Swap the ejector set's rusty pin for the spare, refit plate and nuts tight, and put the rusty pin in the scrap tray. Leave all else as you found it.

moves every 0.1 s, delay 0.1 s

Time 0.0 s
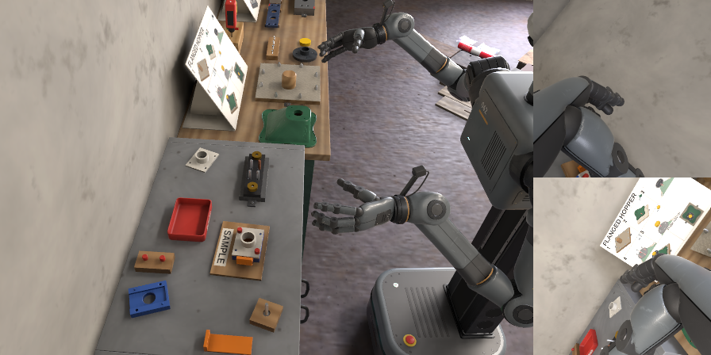C546 R556678560442508419425534557096t517487622i529606624m506607625r482607621e672722582 L538688420415507553553514584096t517513622i529394624m506393625r482393621e656745388

hold
R500498500 L500499500
R500495500e500495500 L500495500e500495500
R500490500e500489499 L500489500e501489500
R500484500e501484499 L500484500e501483500
R501480500e500480500 L501480500e500480500
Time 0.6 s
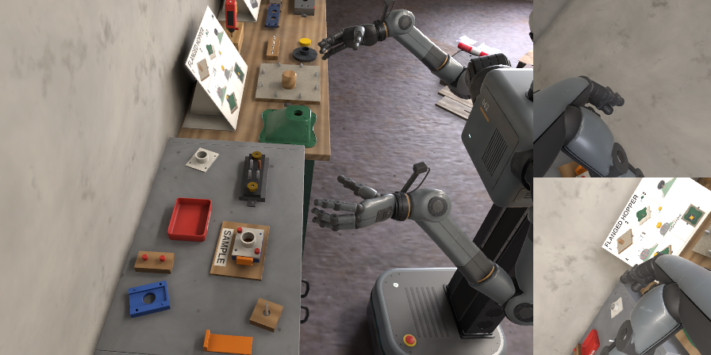C546 R556675560442508419425534557096t517487622i529606624m506607625r482607621e672720582 L538684421415507553553514584096t517513622i529394624m506393625r482393621e655743388

R500476500e499478502 L500476500e498479499
R500474500e498476503 L500474500e495479499
R500476500e499478502 L500477500e497480500
R500479500e500480500 L500479500e499480500
R500480500e500480500 L500479500e500479500
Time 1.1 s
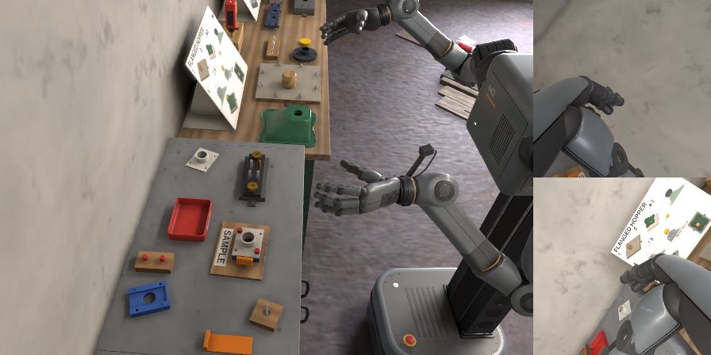C546 R556662560442508419425534557096t517487622i529606624m506607625r482607621e672708583 L538672421415507552553514584096t517513622i529394624m506393625r482393621e654732387

R500481500e501480499 L500480500e502479500
R500481499e501480499 L500480500e502479500
R500479499e500480500 L500479500e501479500
R500478500e500479500 L500479500e500479500
R500478500e500479500 L500478500e500479500
